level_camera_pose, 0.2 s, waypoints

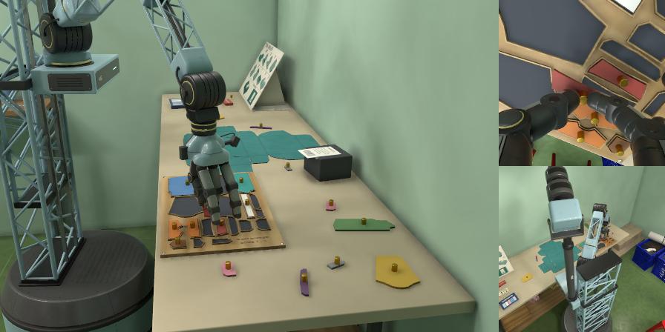R -109 524 1131, -1 100 0, 58 0 -82, 7, tips 0 -14 175, 30 94 176, 0 15 177, -30 96 176. Base. Camera 582, 0 36 93, 100 0 0
R473631533499600500558500418007t500500500i500500500m500500500r500500500 B500500500

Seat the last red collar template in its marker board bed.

R473633522500600499552499415000t500508497m500485494
